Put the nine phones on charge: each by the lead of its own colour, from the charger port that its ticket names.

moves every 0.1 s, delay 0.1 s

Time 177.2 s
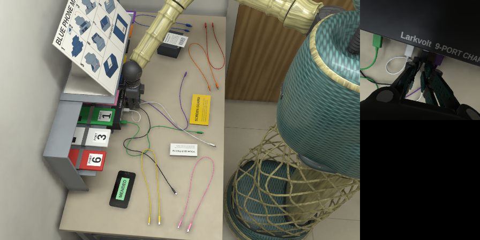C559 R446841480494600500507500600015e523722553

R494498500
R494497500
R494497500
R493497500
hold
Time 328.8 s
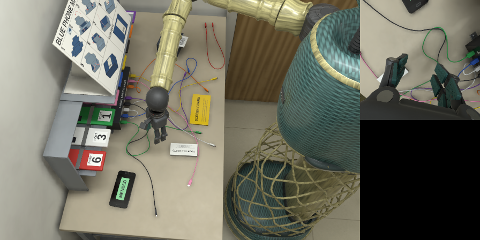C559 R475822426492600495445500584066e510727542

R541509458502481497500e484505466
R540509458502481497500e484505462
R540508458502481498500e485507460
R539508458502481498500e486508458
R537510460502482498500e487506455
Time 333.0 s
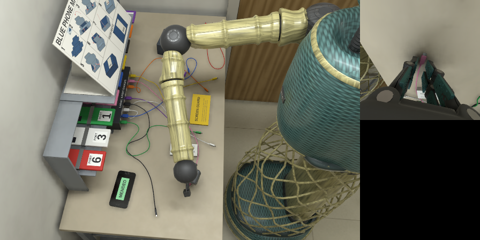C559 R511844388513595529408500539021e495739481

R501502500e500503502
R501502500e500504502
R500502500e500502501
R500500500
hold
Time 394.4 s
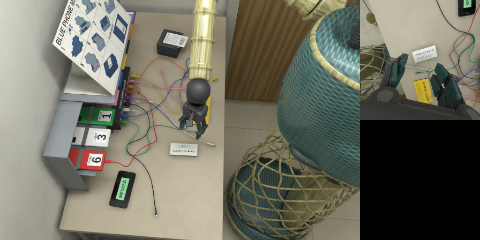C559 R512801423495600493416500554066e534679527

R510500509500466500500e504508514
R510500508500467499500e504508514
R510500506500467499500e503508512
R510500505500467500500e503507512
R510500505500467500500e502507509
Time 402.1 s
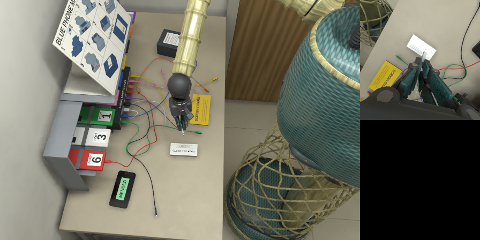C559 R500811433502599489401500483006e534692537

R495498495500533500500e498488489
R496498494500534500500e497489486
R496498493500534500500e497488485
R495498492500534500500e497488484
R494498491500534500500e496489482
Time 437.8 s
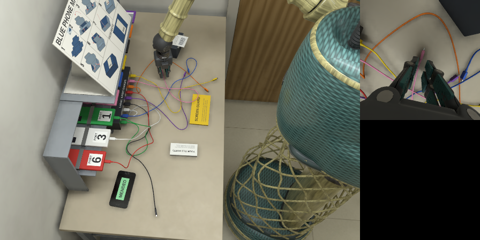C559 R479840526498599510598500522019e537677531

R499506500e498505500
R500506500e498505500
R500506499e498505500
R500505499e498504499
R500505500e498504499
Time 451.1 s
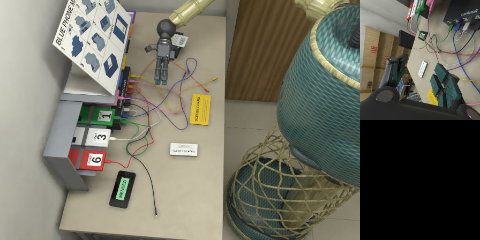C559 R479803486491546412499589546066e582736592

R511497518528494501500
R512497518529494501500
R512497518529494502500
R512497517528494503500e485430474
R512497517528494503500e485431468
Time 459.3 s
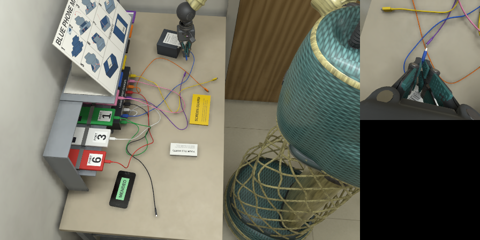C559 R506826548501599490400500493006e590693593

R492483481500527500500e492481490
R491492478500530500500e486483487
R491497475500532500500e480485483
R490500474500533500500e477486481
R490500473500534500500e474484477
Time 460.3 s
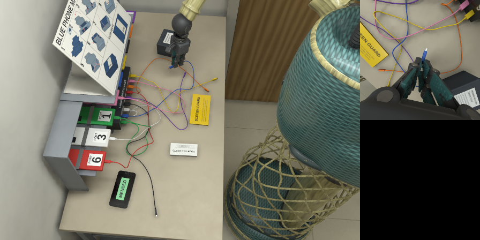C559 R496820522492599493455502589006e569674573

R487496479486519496500
R487494482479513495500
R487493484475509494500
R487494485473507495500
R487494485471506496500
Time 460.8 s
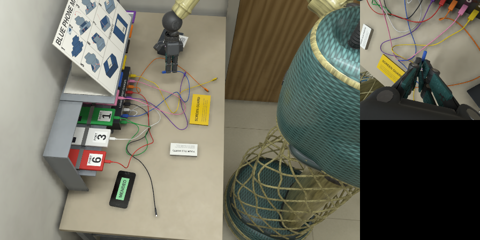C559 R488817511497593464483535592006e572688581

R487493485471506497500e524569528
R488493485471506498500
R488494485471506499500
R488495484471507499500
R487495484471507499500
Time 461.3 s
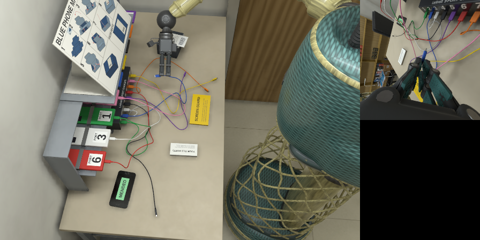C559 R481813502496563422496578563006e581722593

R488495484471506500500
R488495484471506501500
R487496484472507502500e510563491
R483497486476506502500e504556486
R479498489481505502500e497545483
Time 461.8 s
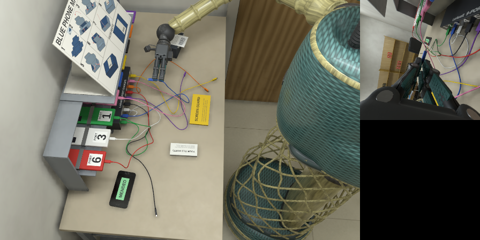C559 R474811493486517402501599517006e586753591

R474500494487503501500
R471502498493502501500
R474501500497501501500
R480501500
R488501500500501500500
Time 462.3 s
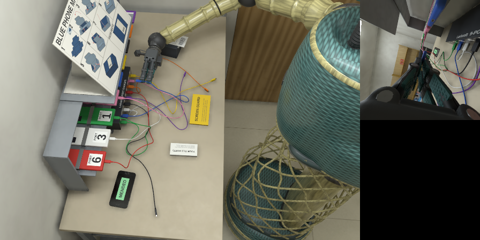C559 R460811491482500402500600500006e579767581

R494501500
hold
hold
hold
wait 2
R497499500
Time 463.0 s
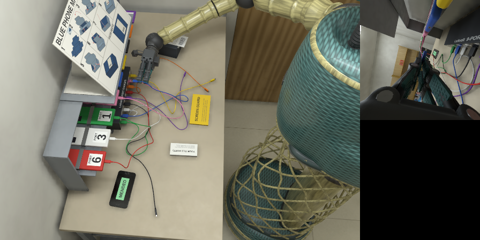C559 R458811491482500402500600500006e576768579

R493498500
R488497500
R484497499
R483497500
R486497500
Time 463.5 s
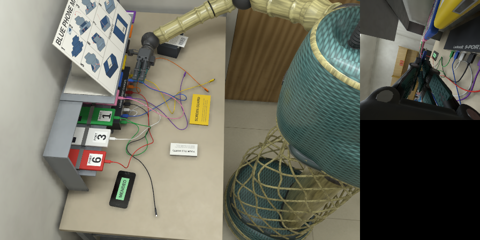C559 R452810492482500402500600500006e572767577

R491498500
R495500500
R498500500
hold
hold
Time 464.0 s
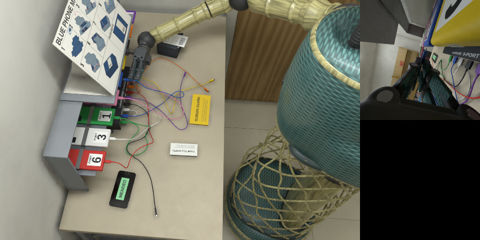C559 R448809492482500402500600500006e569767574

R500500499
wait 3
R500500499500500501500
hold
hold
R500500500
hold
hold
R498500500
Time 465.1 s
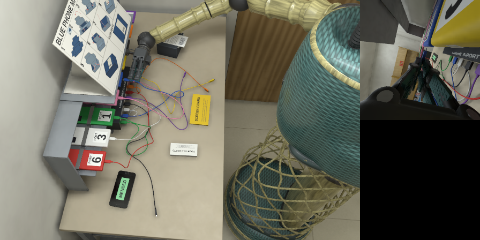C559 R448810492482500402499600500006e569767574

R495500500
R494500500
R494500500
R494500500
hold
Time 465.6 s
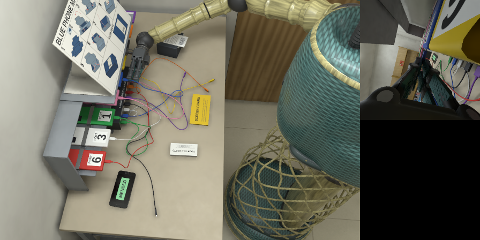C559 R447810492482500402499600500006e567767572

R494500500
hold
R495500500
R495500500
R494499500
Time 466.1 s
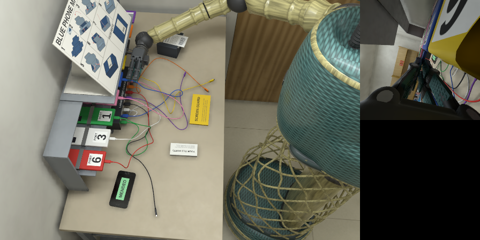C559 R446810492483500402499600500006e566767571

hold
R494500500
hold
hold
R493500500
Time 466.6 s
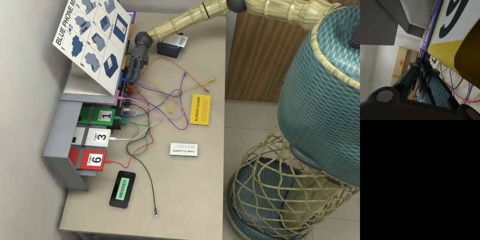C559 R446810492483500401499600500006e566767571

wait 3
R499500500500501499500
R500499500500502499500
R501499500
R501499500
hold
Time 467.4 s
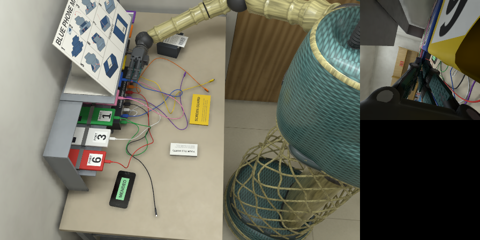C559 R446810492482500402500600500006e566767572

hold
hold
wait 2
R501499500500500500518
hold
hold
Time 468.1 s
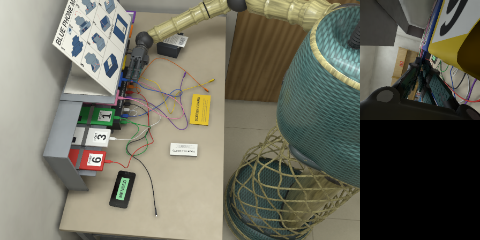C559 R446809492482500402501600500012e567766572

hold
hold
R500500501
R502500504
R504500508
R508499512
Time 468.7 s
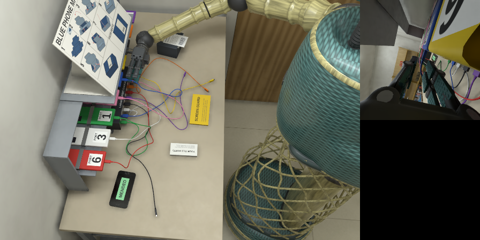C559 R447809493482500402500600500024e567766573

R515498515
R525498515
R535497513
R541496508501500500500
R544493503502499500500e538491527
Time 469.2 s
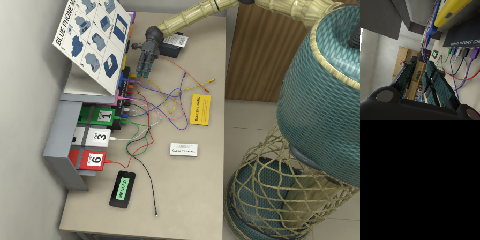C559 R460808501481500402501600500024e577764582

R541491501506498500540e531485524
R535491501511497499540
R529491502517495498540
R524493503522494498524
R520494505526493499500
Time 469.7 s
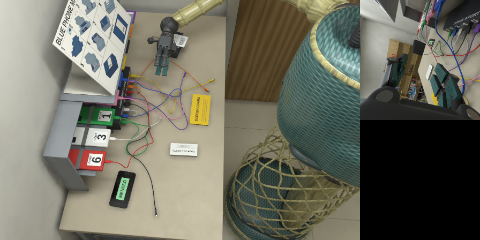C559 R479804502486520403502598520067e593752595

R519495506528493500500
R519495505528493500500
R520496505528493500500e493438498
R519497505528493501500e492437494
R519497504529493501500e489435489
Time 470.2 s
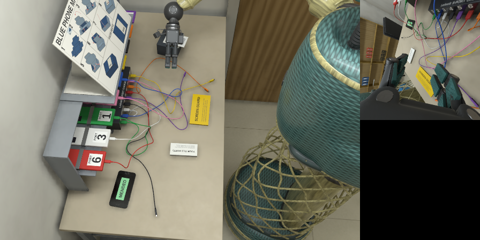C559 R490802505495564424496576565066e592719598

R519496504529494502500e485431482
R520498503528494503500e484430476
R520497503528493503500e482430470
R520498504529493504500e478428461
R519498505527492505500
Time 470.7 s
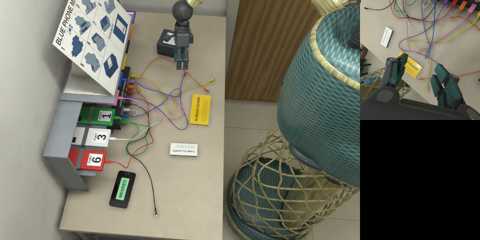C559 R501801508497593464484535592066e586684589

R518498505523489505500
R517498506518484504500
R514499508512479503500e497481485
R511500510507473502500e506497502
R509501510503469501500e511508513
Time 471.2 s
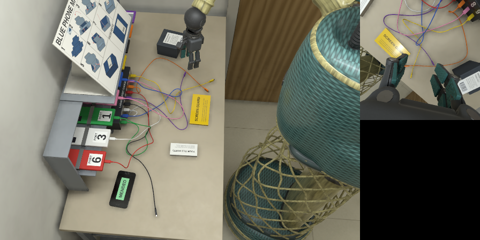C559 R511801511493600495454502589066e579660572

R507500509501468500500e514513518
R506500508500468500500
R506500508500467500500
R505499507500467500500e512514515
R505500506500467500500e510515514
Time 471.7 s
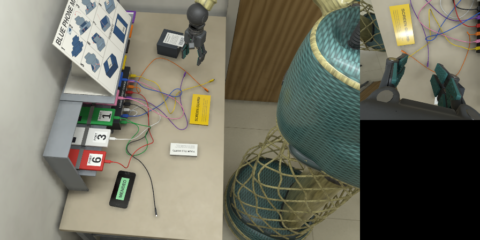C559 R514801516496600492411500546066e586665580

R505501505499467500500e508514512
R504500504499467500500e506512509
R504500503500467500500e505511508
R505500502500467500500e503511506
R504499501500467500500e502509505
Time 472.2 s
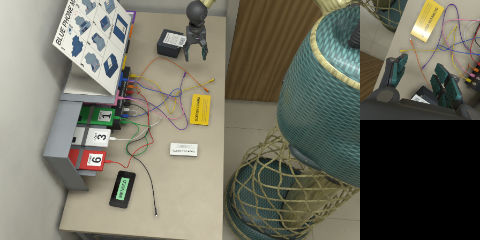C559 R517801518502600491401500485066e591673587

R505500500500468500500e501508504
R505500499500468500500e500507503
R506500499500467499500e499506502
R506500498500467499500e498505501
R507500497500467500500e499505501
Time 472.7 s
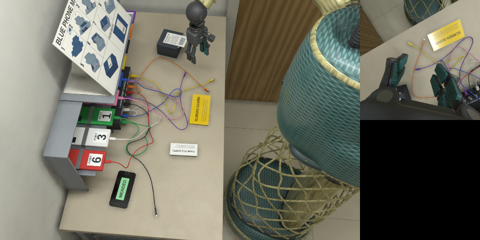C559 R520801519508599493429501430066e591677589

R507500496500467500500e499504501
R509500496500467500500e498503500
R510500496500467499500e498501500
R510499496500468499500e499501500
R510500495500468500500e500502501
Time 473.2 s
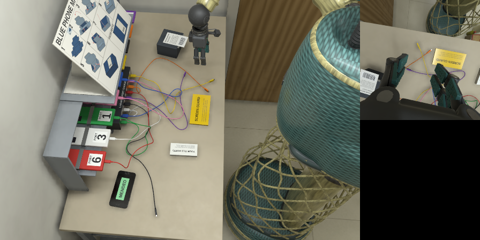C559 R524801517511599499484500401066e591678589

R512501495500468500500
R512504496500470500500
R511513497500474499500e496506500
R508525497500480499500e490514500
R505537498500488500500e485522500
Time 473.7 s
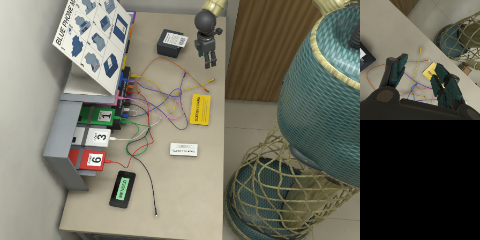C559 R531805515510599504538500408066e590680589

R502548500500494500500e481528499
R501552500e480531498
R500549500e481531497
R501535500e488523499
R501516499e495510500
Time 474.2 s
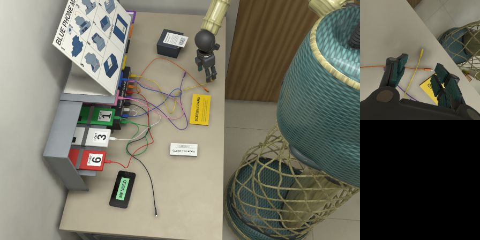C559 R532830515511599505546500411066e579695588

hold
hold
hold
hold
R498509503500499501500
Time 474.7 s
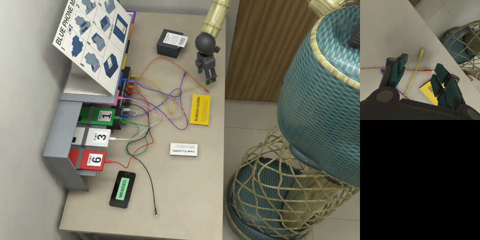C559 R532832515510599505546500411066e578697588

R498517505
R498514504500499500500
R499506501
hold
hold
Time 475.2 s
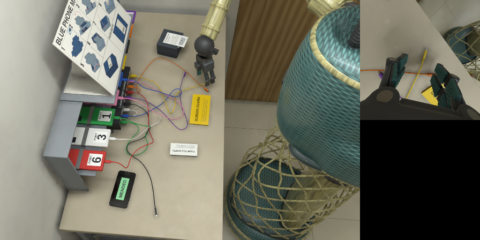C559 R531838516509599505547500412066e577700587

R500499500
hold
hold
hold
R500501499500500500460
R501503499500500500460
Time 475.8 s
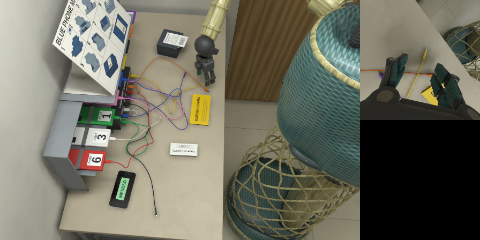C559 R531837516509599505547500412066e577700587

R501504499500500500460e501505502
R501505499500500500463
R501505500
R501505500
R501504499
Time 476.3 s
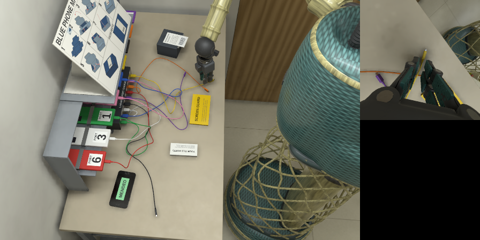C559 R532840516509599505547500412016e576702588

R501504499
R501505499
R501505499
R501505500
R500505500
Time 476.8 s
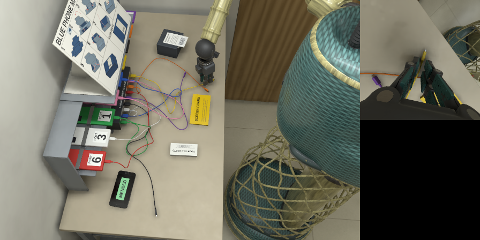C559 R532842516509599505547500412016e575704587

R500505500
R500504500
R500504500
R500503500e501506501
R500502499
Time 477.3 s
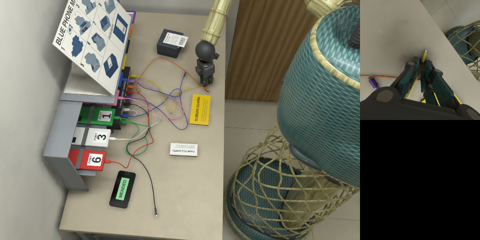C559 R532845516509599505547500412016e574705587

R500502499
R500502500
R500502500
R500500500
hold
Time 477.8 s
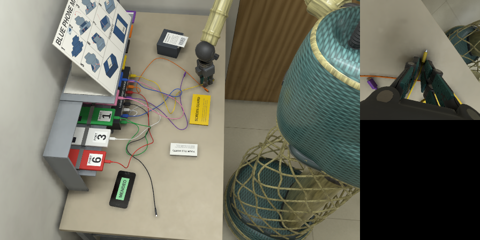C559 R532846516509599505547500412016e575707587

hold
hold
hold
hold
R500500499500499500484
hold
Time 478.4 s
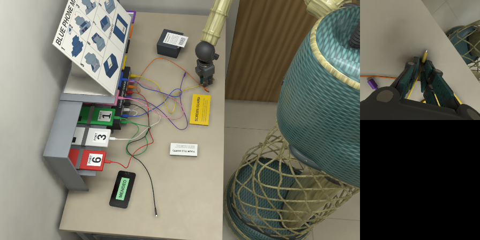C559 R532846516509599505547500412016e575706587

R500499499
hold
hold
hold
hold
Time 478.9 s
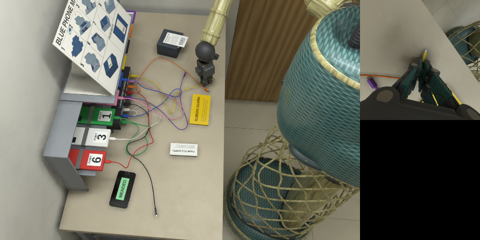C559 R532846516509599505548500412006e574706587

hold
R500496500
R500491500
R497482499
R492474499e505484500
R484465498e505480499
R478460497e503476497
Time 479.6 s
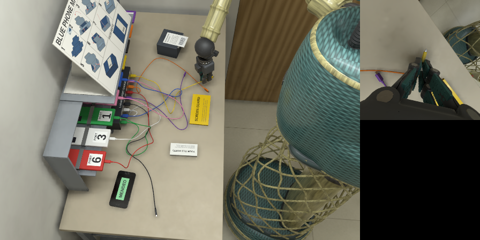C559 R531838516509599505548500412006e576701587

R474460498500503500500e501476495
R473465498500508500500e500483496
R476474501500515500500e500488497
R480483503500521500500e500492498
R484490505500527500500e501498500
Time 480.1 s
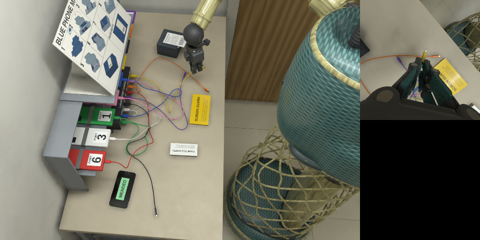C559 R517819515509599504536500407006e577690585

R488495506500532500500
R491498506500533500500
R491498506500533500500e505499503
R492498506500533501500e506501504
R494498506500533501500e507498504
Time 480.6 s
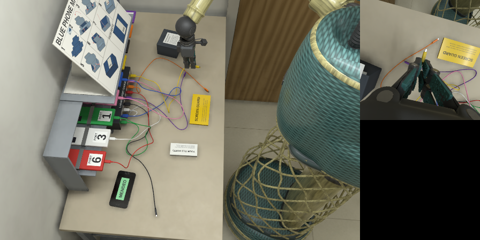C559 R511816518510599498479500402006e578689585

R495498506500533500500e506496503
R495498505500533500500e505496502
R495498504500533500500e505496502
R497498503500534500500e505495502
R497498503500534500500
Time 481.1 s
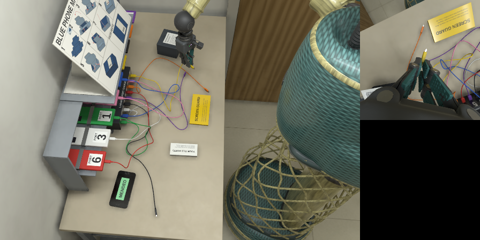C559 R508815521507599492425500434006e581688587

R498497502500533500500
R498497500500533500500e503492499
R498498500500533500500
R498498500500533500500
R498497498500534500500e499488495
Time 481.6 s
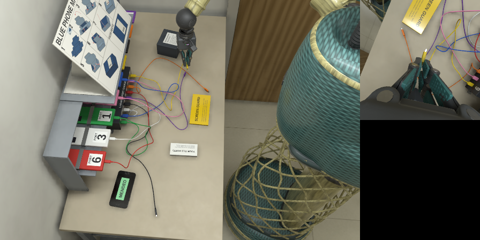C559 R506814522501599490400500491006e582684586

R498498496500534500500
R498497496500533500500e497487493
R498497496500533500500e495488492
R497498495500533500500e492487489
R496498494500534500500e490486486
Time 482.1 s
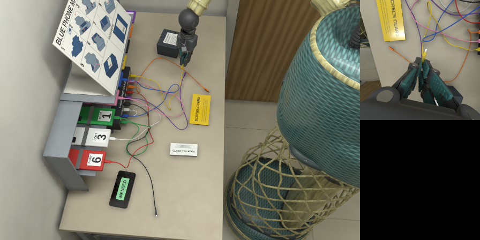C559 R505813521494599491415500552006e580677583

R496498492500534500500e489487486
R494497492498531499500
R493497493496529498500
R490498495491524496500
R488497497485518495500e513527522
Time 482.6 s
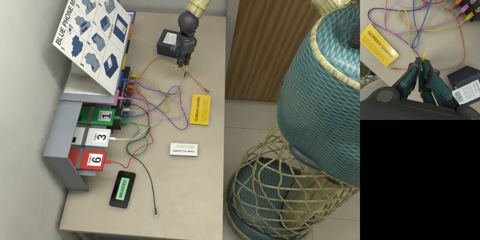C559 R502812517491599493460503592006e575671576

R486498499479512494500e523547536
R485498501475508495500e527560539
R483498501473507495500e528565536
R483498500472506496500e524564528
R483498500471506497500e520563521
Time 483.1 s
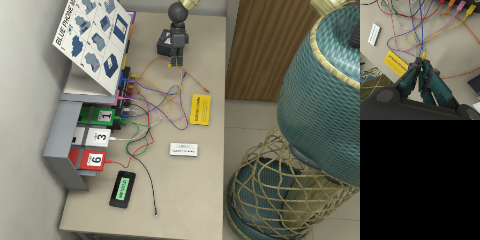C559 R494810516498591458484541590006e585695591

R484498500471506498500e518562516
R484499500471506498500
R484500500471506499500
R484500499472506500500
R484500498472506500500e509557498
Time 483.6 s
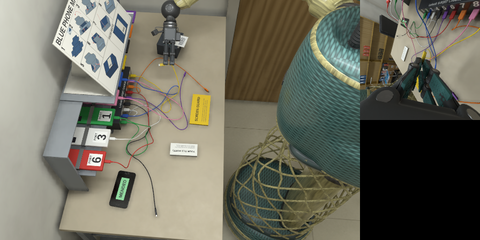C559 R485810516495558418497582558006e592727598

R484500497472507500500e506558494
R484501497472506501500
R480501498476505502500
R476502499481505502500
R472502500487504501500
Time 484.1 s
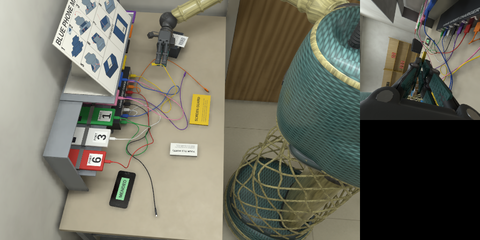C559 R476810515486513402501599513006e592754594

R471502500493502501500
R474502500
R479501500
R487500500
R494500500
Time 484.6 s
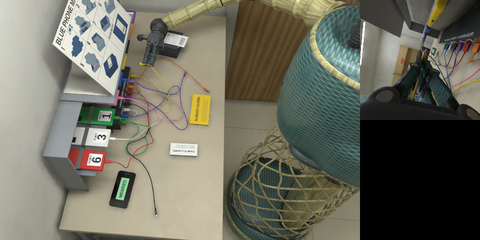C559 R462811516482500402500600500006e582762585

hold
R500500499
hold
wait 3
R497499499499501500500
R493499500
